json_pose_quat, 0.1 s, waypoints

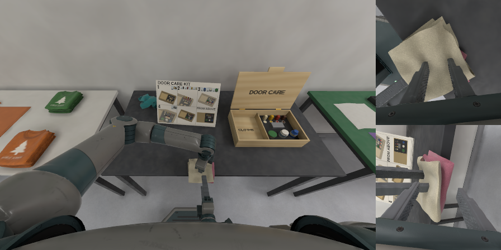R 323 -85 11, 93 1 -37, -37 0 -93, 76. L 406 -81 24, 1 0 -100, 91 -41 1, 39. Base. Head 0 52. Camera 129 -1 770, 62 0 -79, 0 -100 0
{"right": {"position": [0.323, -0.085, 0.011], "rotation": [0.398, -0.587, 0.585, -0.394], "gripper": 0.076}, "left": {"position": [0.406, -0.081, 0.024], "rotation": [0.003, 0.839, 0.545, 0.001], "gripper": 0.039}, "base": [0.000, 0.000, 0.000], "head": [0.000, 0.906]}

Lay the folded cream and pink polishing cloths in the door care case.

{"right": {"position": [0.329, -0.083, 0.011], "rotation": [0.394, -0.588, 0.589, -0.389]}, "left": {"position": [0.406, -0.081, 0.022], "rotation": [-0.001, 0.836, 0.548, 0.000]}, "head": [0.003, 0.906]}
